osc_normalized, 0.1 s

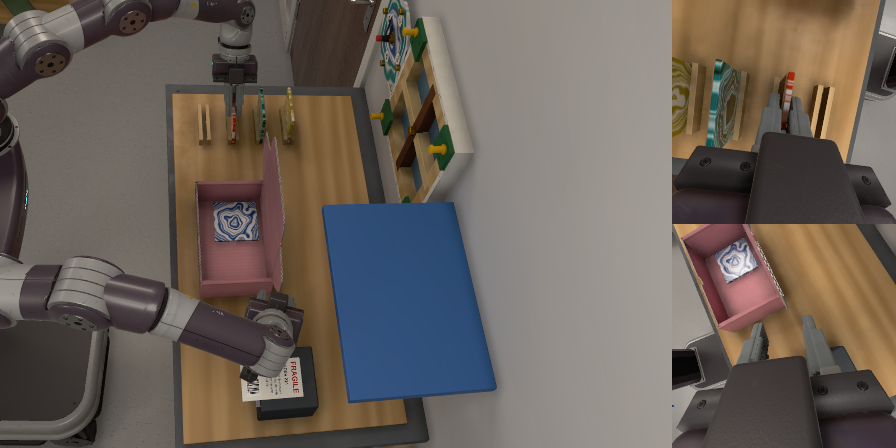R 624 -142 1056, 13 66 -74, 98 -21 -1, 41. L 538 367 941, 5 -50 -87, -100 -10 0, 11. Base. Camera 489 -639 2265, 18 47 -86, 98 -3 19

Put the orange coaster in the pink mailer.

[0.000, 0.000, 0.000, 0.000, 0.000, 0.000, 0.13, 0.000, 0.000, 0.032, 0.000, 0.000, 0.000, 1.00, 0.000, 0.000, 0.000]
